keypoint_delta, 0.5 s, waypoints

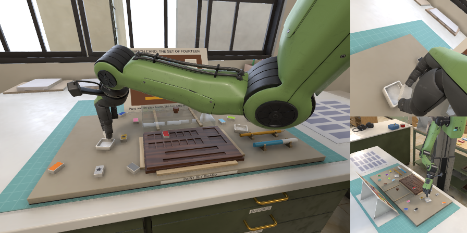R -191 258 425, -5 100 -2, -54 -1 84, 13, tips 15 28 124, 16 68 125, 7 44 64, -10 42 56. Camera 337, 1 44 90, 100 -1 0

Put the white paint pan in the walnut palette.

R617505495486499502512501485t501512497i501489497m500501498r500501500
